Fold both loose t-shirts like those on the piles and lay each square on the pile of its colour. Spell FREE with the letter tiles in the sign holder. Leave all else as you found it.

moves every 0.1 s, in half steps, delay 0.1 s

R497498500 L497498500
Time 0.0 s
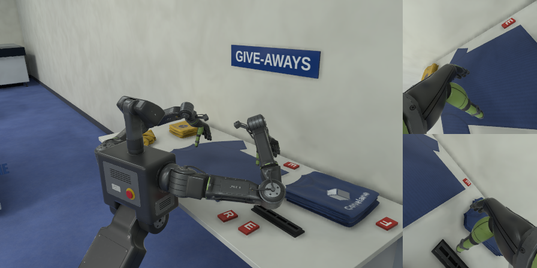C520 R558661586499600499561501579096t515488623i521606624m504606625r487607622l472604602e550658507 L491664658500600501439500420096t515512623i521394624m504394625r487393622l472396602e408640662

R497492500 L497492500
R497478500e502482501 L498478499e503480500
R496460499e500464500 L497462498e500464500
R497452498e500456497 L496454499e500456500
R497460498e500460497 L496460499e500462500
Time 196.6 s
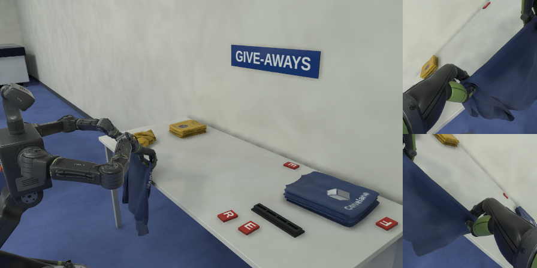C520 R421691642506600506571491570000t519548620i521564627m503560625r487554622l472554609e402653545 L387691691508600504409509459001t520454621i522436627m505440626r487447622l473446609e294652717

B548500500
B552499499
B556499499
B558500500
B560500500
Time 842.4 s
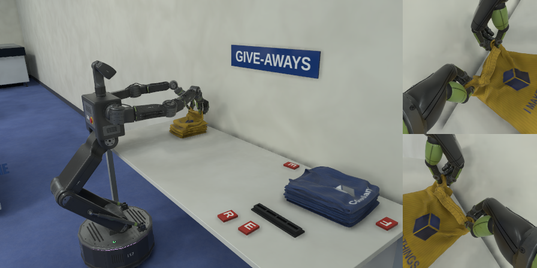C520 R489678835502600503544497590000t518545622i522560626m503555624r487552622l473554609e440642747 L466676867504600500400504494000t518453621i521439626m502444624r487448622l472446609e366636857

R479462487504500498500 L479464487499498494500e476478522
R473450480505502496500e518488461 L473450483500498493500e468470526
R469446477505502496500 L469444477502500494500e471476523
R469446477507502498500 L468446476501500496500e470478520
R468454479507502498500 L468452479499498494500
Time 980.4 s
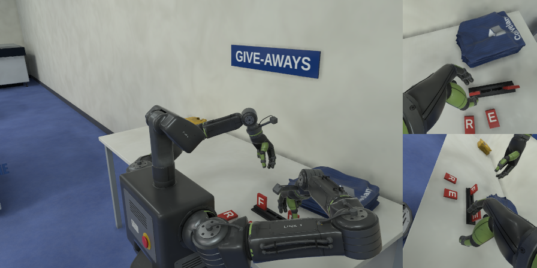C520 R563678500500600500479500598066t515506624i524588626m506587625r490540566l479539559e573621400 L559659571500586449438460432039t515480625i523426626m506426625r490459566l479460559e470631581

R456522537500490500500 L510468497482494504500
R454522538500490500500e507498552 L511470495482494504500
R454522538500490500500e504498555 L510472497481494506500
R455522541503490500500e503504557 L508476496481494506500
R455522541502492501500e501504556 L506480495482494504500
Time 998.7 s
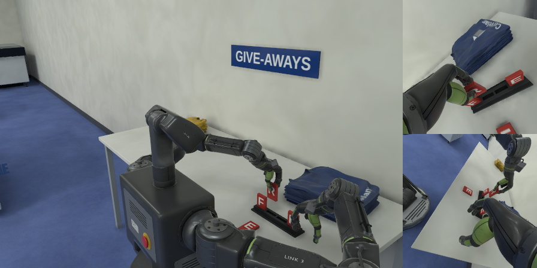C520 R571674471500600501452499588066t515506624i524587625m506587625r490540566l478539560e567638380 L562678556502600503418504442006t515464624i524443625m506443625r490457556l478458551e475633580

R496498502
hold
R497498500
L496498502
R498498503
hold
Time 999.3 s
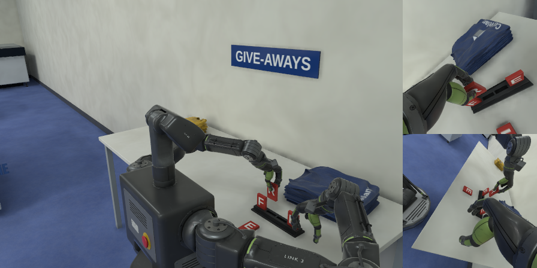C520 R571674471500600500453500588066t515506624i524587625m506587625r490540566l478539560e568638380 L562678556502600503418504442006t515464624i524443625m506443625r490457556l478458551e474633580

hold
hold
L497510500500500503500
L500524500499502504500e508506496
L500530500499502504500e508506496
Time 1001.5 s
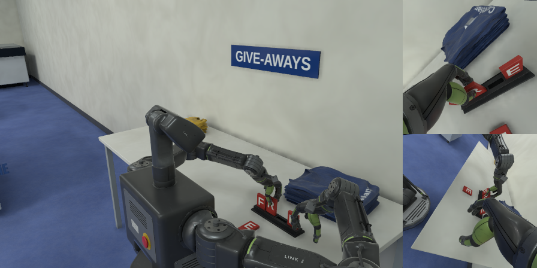C520 R571674472500600500453500588066t515506624i524587625m506587625r490540566l478539560e568638380 L562695556498600503417500444006t515464624i524443625m506443625r490457556l478458551e476641579

L496504502498500499500
L496506502
L496506502498500499500
L496508502
hold
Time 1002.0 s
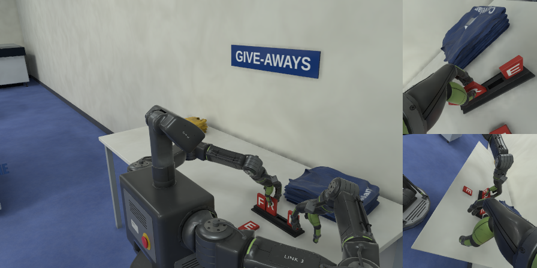C520 R571674472500600500453500588066t515506624i524587625m506587625r490540566l478539560e568638380 L562696556499600502417500444006t515464624i524443625m506443625r490457556l478458551e475641579

hold
L496504502
L497502500
L497498500
L497496500
L497496500498500499500
hold
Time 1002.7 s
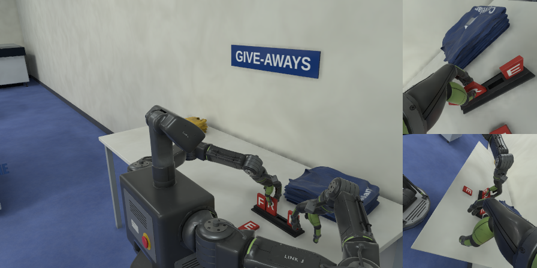C520 R571674472500600500453500588066t515506624i524587625m506587625r490540566l478539560e568638381 L562696556499600502418500443006t516464624i524443625m506443625r490457556l478458551e475641579

L500498500
L500500500
L497502500
L497502500
hold
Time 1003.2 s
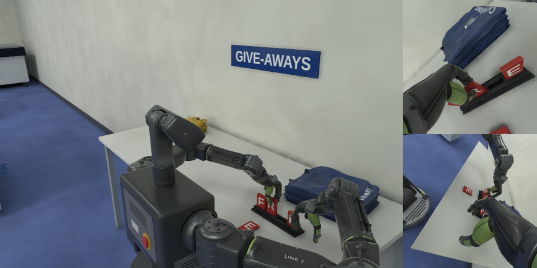C520 R571674472500600500453500588066t515506624i524587625m506587625r490540566l478539560e568638380 L563696556499600501418500443006t515464624i524443625m506443625r490457556l478458551e475642579

hold
L497498500
hold
L497500500
L497502500
L497506500
L497508500
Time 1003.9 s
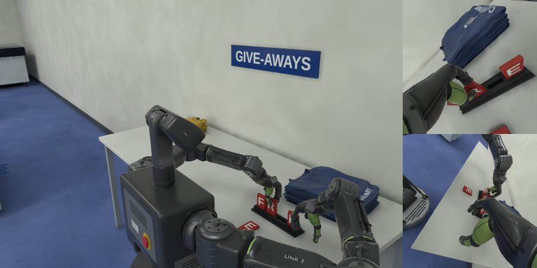C520 R571674472500600500453500588066t515506624i524587625m506587625r490540566l478539560e568638380 L563697556500600501417500443006t515464624i524443625m506443625r490457556l478458551e475642579

L497508500
L497508500498500499500e500500500
L497506500
L497502500
hold
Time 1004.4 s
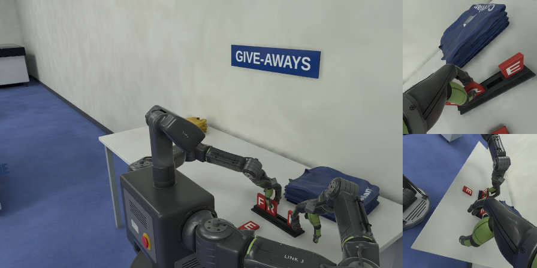C520 R571674472500600500453500588066t515506624i524587625m506587625r490540566l478539560e568638380 L563699556500600500417500444006t516464624i524443625m506443625r490457556l478458551e475643579

hold
L497500500
L494498501
hold
L497498500
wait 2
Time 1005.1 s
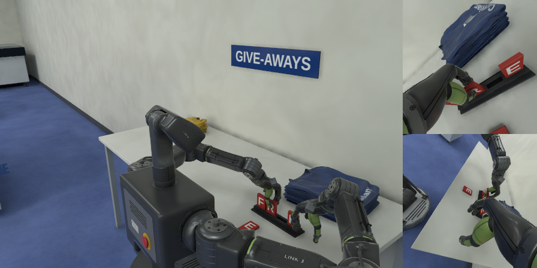C520 R571674472500600500453500588066t515506624i524587625m506587625r490540566l478539560e568638380 L562699556500600500418500443006t516464624i524443625m506443625r490457556l478458551e475643580

Lt502487496i499508497m500507497
Lt501500500i500501500m500501500
Lt500502500i500498500m500498500
Lt500503500i500496500m500496500
Lt499509500i500489500m500489500r500501502l500501501
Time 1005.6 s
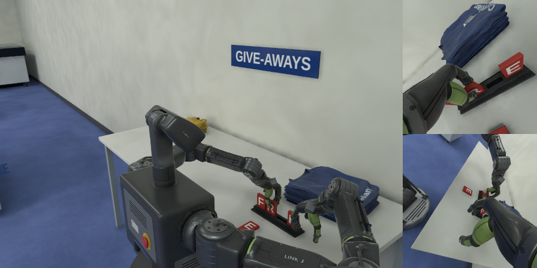C520 R571674472500600500453500588066t515506624i524587625m506587625r490540566l478539560e568638380 L562699556500600500418500443011t516467624i524441626m506441625r490457556l478458551e475643580

Lt499513500i500487500m500488500r500500504l501502505
Lt500508500i499491500r500501504l500501503
Lt500503500l501502503
Lr500503504l501502503
Lr500502504
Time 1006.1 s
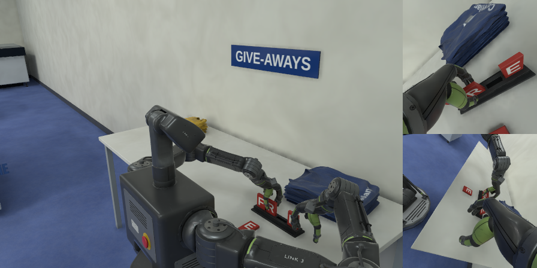C520 R571674472500600500453500588066t515506624i524587625m506587625r490540566l478539560e568638380 L562699556500600500418500443034t515478624i523429626m506429625r490458561l479461556e475643580

Lr500501504
Ll500500501
Lr500500502
Ll500499501
hold
L497486500t500501500l500499501
L497464500
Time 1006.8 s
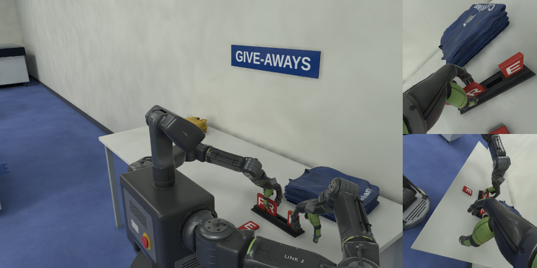C520 R571674472500600500453500588066t515506624i524587625m506587625r490540566l478539560e568638380 L562699556500600500418500443034t515478624i523429626m506429625r490460566l479461559e475643580

L497446500i501499500m500499500
L497438500
R496498502 L499440502494498501500t500501500i500499500m500499500
R494502505500498500500 L498446506486492502500e497470500
R490506510500496500500 L496450512479490505500m500499500e493476502
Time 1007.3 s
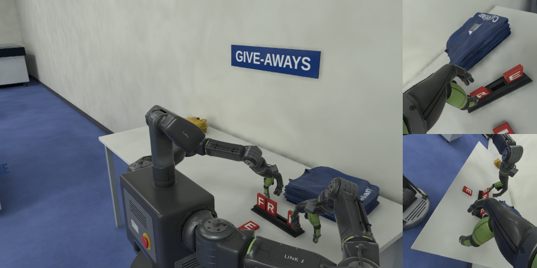C520 R571674472500600500453500588066t515506624i524587625m506587625r490540566l478539560e568638381 L562685556500600497418498442036t515479624i524427626m506428625r490460566l479461560e474637580

R489508515 L497452518478490506500
R486512519500498500500 L496454522478490506500t500501500i500499500
R482516524500496500500 L495458524479488505500
R480518527 L497460525478488503500m500499500
R479518532501498498500 L498460523476490505500
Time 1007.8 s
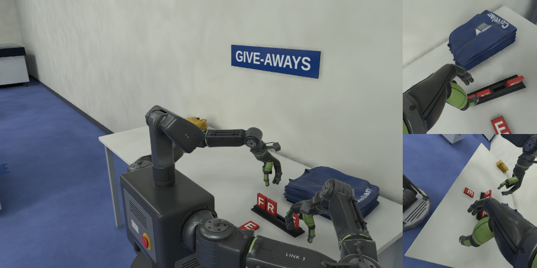C520 R568678477500600500449500586066t515506624i524587625m506587625r490540566l478539560e570639384 L562673561496597477425482436038t515480624i524427626m506427625r490460566l479461560e472633581

R478518533501498498500 L497462520478490506500t500501500i500499500
R477518531500498500500e512498531 L497464518479490505500
R476518532500496500500 L499466514479490505500
R475516534 L501466513480490503500
R474516538500496500500 L502466511482490504500
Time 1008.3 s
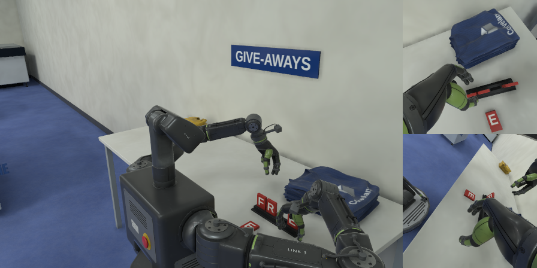C520 R562684486500600500447500585066t515506624i524587625m506587625r490540566l478539560e573640391 L562664565495590457433465435040t515481624i524426626m506426625r490460566l479461560e473631580

R472518541500496500500 L502466511482490504500
R470518545500496500500 L503464510482492504500
R467518548 L503466510482492504500
R466518550501496498500 L503468510482490504500
R465520551 L501472508482490504500
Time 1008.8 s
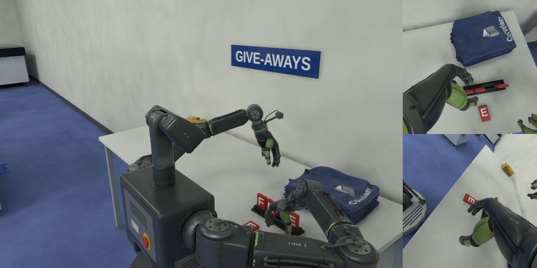C520 R555689498500600500445500583066t515506624i524587625m506587625r490540566l478539560e576643403 L563654567497581441440452437040t515481624i524426626m506426625r490460566l479461560e476628578

R465520554502496501500e506506556 L501474508482492504500
R464522553502496501500 L500476507482492504500
R464520553500496500500 L499482504482490504500
R465522551500496500500 L498488503482490504500
R465524554 L499494502486494502500
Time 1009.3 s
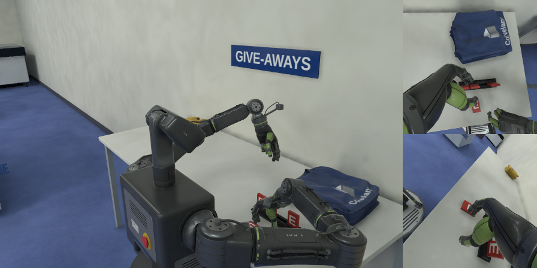C520 R545695513500600500441500581066t515506624i524587625m506587625r490540566l478539560e577645419 L564649569499570428447439441040t515481624i524426626m506426625r490460566l479461560e479626576

R464528556501496498500
R461530556 L500498497
R460530558500496500500e484516565
R464528553502496501500e482514561
R471524543503496500500
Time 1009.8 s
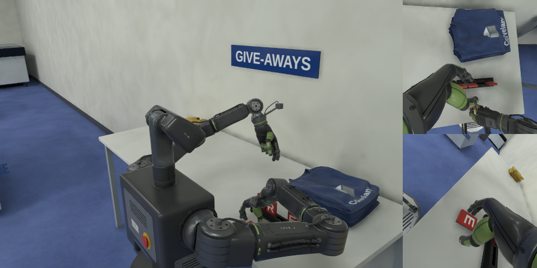C520 R536704528500600499438500579066t515506624i524587625m506587625r490540566l478539560e574650437 L564648569500566425449436443040t515481624i524426626m506426625r490460566l479461560e480626575

R483516527
R493506510
hold
hold
R500496497
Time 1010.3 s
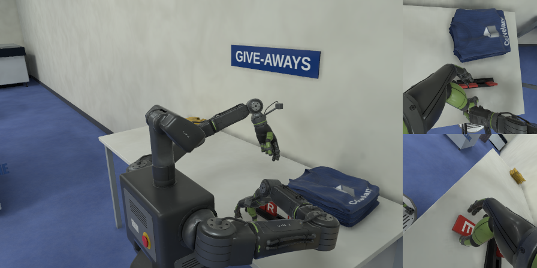C520 R532707533500600500437500578066t515506624i524587625m506587625r490540566l478539560e571652444 L564648569500566425449436443040t515481624i524426626m506426625r490460566l479461560e480626575

hold
hold
R501496496 L499498494
hold
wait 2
R498506499
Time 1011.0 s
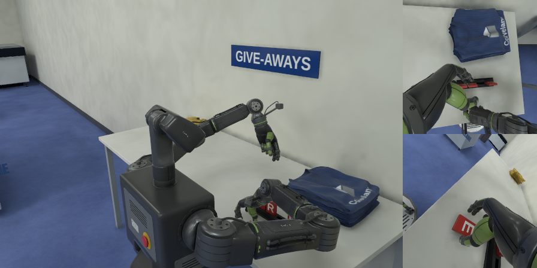C520 R533707533500600501437500578066t515506624i524587625m506587625r490540566l478539560e572652444 L564648569500566425449436443040t515481624i524426626m506426625r490460566l479461560e480626575

R497516498
R497520498
R497518498
R497512498
R498508499
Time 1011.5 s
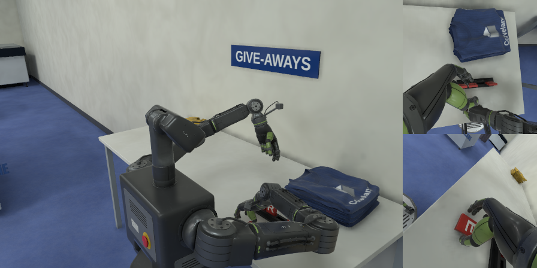C520 R532711533500600501437500578066t515506624i524587625m506587625r490540566l478539560e571654444 L564648569500566425449436443040t515481624i524426626m506426625r490460566l479461560e480627575

R500508497
R500508497
hold
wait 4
R498500496t500499500
hold
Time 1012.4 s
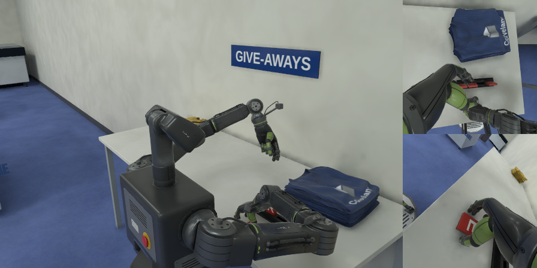C520 R532713533500600501437500578066t515506624i524587625m506587625r490540566l478539560e571655444 L564648569500566425449436443040t515481624i524426626m506426625r490460566l479461560e480626575

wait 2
Rt501503500i500499500m500499500
Rt501509500i500496500m500496499r500500498l501500498
Rt501516499i500492500m500492499r500500497l501500497
R498500499502500501500t501517499i500492500m500492499r500500497
R498500499t501520497i499490499m500490499r500500497l501500497
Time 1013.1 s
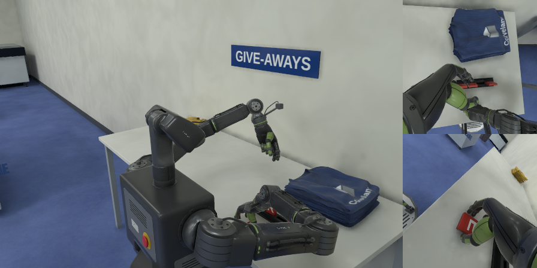C520 R532713533500600500437500578050t515516624i524581625m506581625r490540563l479539557e571655444 L564648569500566425449436443040t515481624i524426626m506426625r490460566l479461560e480626575

Rt500496501i500499500m500499501r500500502l500500502
Rt500500501i500498500r500500504l500500503
Rt500509499i500495499m500496499r500501502l500500502
Rt501518497i500491499m500492498r500500497l500500498
Rt501518496m500492498r500500497
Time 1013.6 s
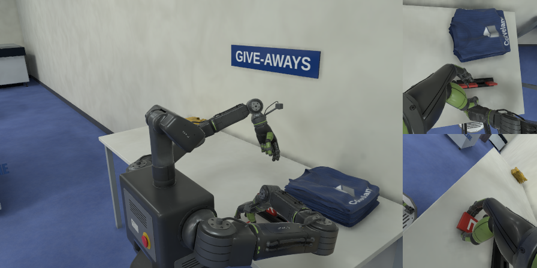C520 R532713533500600501437500578046t515518624i524579625m506579625r490540565l479539559e571655444 L564648569500566425449436443040t515481624i524426626m506426625r490460566l479461560e480626575

Rt502519496i499492499r500500497l501500497
Rt502520496i499491499m499492498r500500497l501501498
Rt502522495i499488499m499489498l501501498
Rr500500497l500500498
Rl500500498
Rr500501498l500500498
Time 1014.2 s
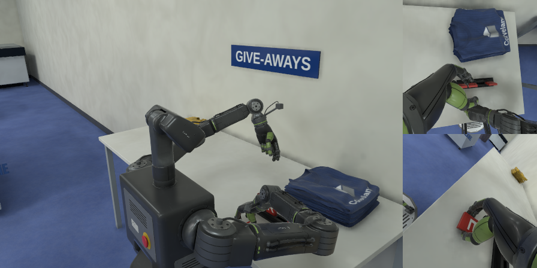C520 R532713533500600501437500578045t515518624i524578626m506578625r491540559l479540554e571655444 L564648569500566425449436443040t515481624i524426626m506426625r490460566l479461560e480627575

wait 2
R498488499i499489498r499501499l500501499
R498476499
R500466497
R500462497r500501499l500501499
R501458498
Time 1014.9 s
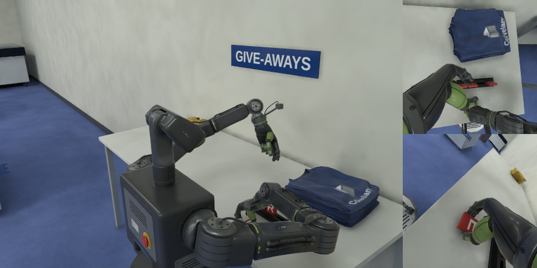C520 R532709533500600501437499578045t515518624i524578625m506578625r490542557l478541551e571654444 L564648569500566425449436443040t515481624i524426626m506426625r490460566l479461560e480627575

R500456500500498500500e503476502
R503456500505494494500e504470501
R503456500508488486500
R506454499509486482500
R506452499509486482500
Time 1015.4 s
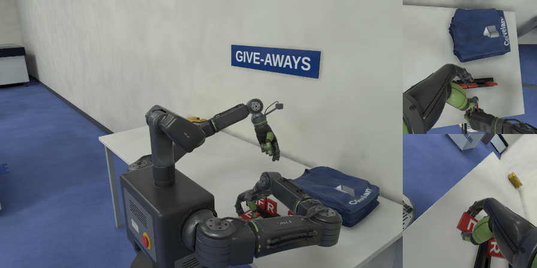C520 R533698533505600504434500575045t515518624i524578625m506578625r490542556l478542551e572647444 L564648569500566425449436443040t515481624i524426626m506426625r490460566l479461560e480627575

R510454500510486483500
R513456499510486483500
R513458499509486482500
R514460501509486482500
R516464502509486484500
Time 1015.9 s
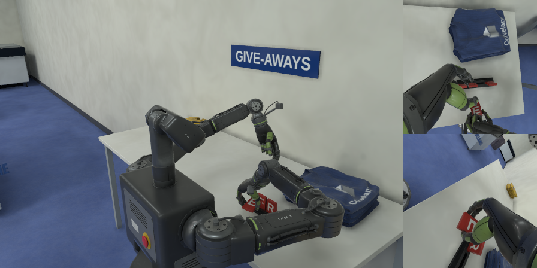C520 R537686534520597514425506566045t515518624i524578625m506578625r490542556l478542551e573639443 L564648569500566425449436443040t515481624i524426626m506426625r490460566l479461560e480627575

R518466503509486484500
R520466507510486483500e499478502
R522468507509486482500
R522472507509486482500
R524474508510486483500
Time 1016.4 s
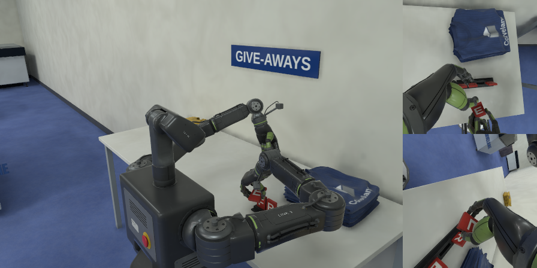C520 R543677537532591526418513556045t515518624i524578625m506578625r490542556l478542551e573634443 L564648569500566425449436443040t515481624i524426626m506426625r490460566l479461560e480626575

R526474509510486483500
R526476509510486483500
R527480510510486483500
R530482510510486483500
R533482512509486482500
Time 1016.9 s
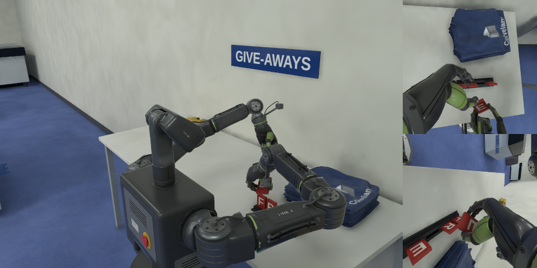C520 R550671541542582539414522546045t515518624i524578625m506578625r490542556l478542551e573632442 L564648569500566425449436443040t515481624i524426626m506426625r490460566l479461560e480626575

R535484513509488482500
R532486514510486483500
R530486510511486481500
R524488508511486481500e502500494
R518492506509488484500e501496496
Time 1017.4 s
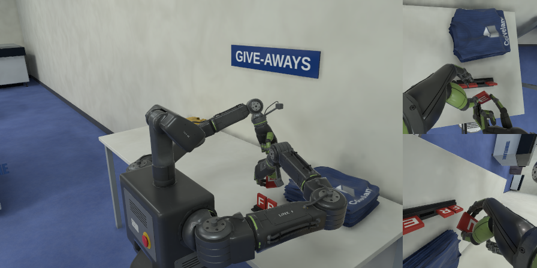C520 R560667545549570552413533537045t515518624i524578625m506578625r490542556l478542551e573632441 L564648569500566425449436443040t515481624i524426626m506426625r490460566l479461560e480626575

R509494502505492489500e501498496
hold
R500496497
hold
L499500494t500499500i500502500m500501500
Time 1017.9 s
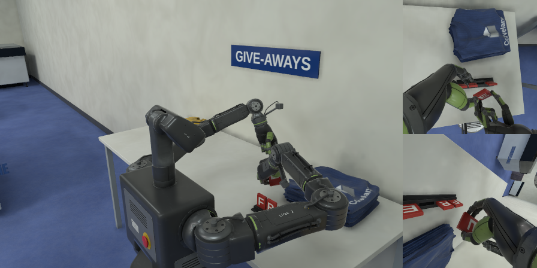C520 R562666546551564558414538533045t515518624i524578625m506578625r490542556l478542551e574631440 L564648569500566425449436443040t515481624i524426626m506426625r490460566l479461560e480627575

L497508483502500501500i500501500
L496518472502502504500i500501500
L496524465502504504500t500495499i500503499m500502499r500500499l500500499e496506502
L497526460503504502500t500499500i500502500m500501500r500499500l501500500
L497526460502504501500t500495500i500503500m500502500r500500499
